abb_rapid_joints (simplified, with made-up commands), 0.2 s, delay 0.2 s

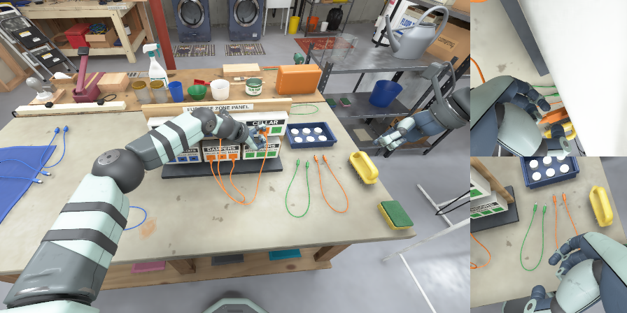R joints 154 54 33 85 71 -51 -6, 464 -336 346, -20 79 -57, 58 -38 -72, 20, tips 13 17 91, 14 62 92, 5 37 62, -8 34 55. L joints 87 9 92 59 40 -11 90, 653 -114 208, 52 -85 -5, 19 6 98, 12, tips 15 -22 91, 14 -57 91, 5 -36 64, -8 -33 56. Torso joints 829. Base. Head 0 49. Camera 134 -3 680, 66 0 -75, 0 -100 0
T_ROB_R: MoveAbsJ [154.4,54.2,32.8,84.7,70.6,-50.7,-6.2], v10, fine, tool0;
T_ROB_R: g_MoveTo 19.9;
T_ROB_R: Set_thumb [13.3,16.8,90.5];
T_ROB_R: Set_index [13.7,61.9,91.6];
T_ROB_R: Set_middle [5.2,36.7,61.9];
T_ROB_R: Set_ring [-8.5,33.9,55.4];
T_ROB_L: MoveAbsJ [86.6,9.2,92.4,58.7,40.3,-11.1,90.1], v10, fine, tool0;
T_ROB_L: g_MoveTo 12.3;
T_ROB_L: Set_thumb [14.6,-21.6,90.7];
T_ROB_L: Set_index [14.3,-56.9,91.4];
T_ROB_L: Set_middle [4.7,-36.2,63.6];
T_ROB_L: Set_ring [-8.2,-33.5,56.0];
Set_torso [829.5];
Set_base [0.0,0.0,0.0];
Set_head [0.0,48.7];

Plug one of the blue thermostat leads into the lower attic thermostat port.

T_ROB_R: MoveAbsJ [154.5,54.2,32.7,84.7,70.6,-50.7,-6.2], v10, fine, tool0;
T_ROB_R: g_MoveTo 20.2;
T_ROB_R: Set_thumb [13.3,16.6,90.6];
T_ROB_R: Set_index [13.3,62.2,91.8];
T_ROB_R: Set_middle [6.0,36.7,61.6];
T_ROB_R: Set_ring [-8.5,33.9,55.5];
T_ROB_L: MoveAbsJ [83.8,21.3,95.2,84.5,41.1,0.8,97.2], v600, fine, tool0;
T_ROB_L: Set_thumb [14.2,-21.2,90.4];
T_ROB_L: Set_index [14.1,-56.4,91.4];
T_ROB_L: Set_middle [4.9,-36.3,62.4];
T_ROB_L: Set_ring [-8.2,-33.4,55.9];
Set_base [0.1,0.0,0.0];
Set_head [-0.1,48.7];
